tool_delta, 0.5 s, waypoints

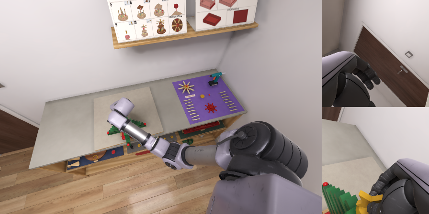R -255 692 376, -1 100 -1, -72 0 70, 4, tips 15 38 122, 21 57 124, 5 57 124, -12 42 56, -28 39 51. L -422 549 -168, -64 72 27, 57 67 -47, 42, tips 15 -18 124, 23 -76 125, 5 -75 125, -13 -76 122, -34 -76 109. Base. Head -60 58. Camera 994, 0 84 54, 100 0 0

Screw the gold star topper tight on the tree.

R501501499500499628496t505533482i499485493m500482490r500500500l500500500 L500500500500500500499t500500500i500500500m500501500r500500500l500500500 B500500500
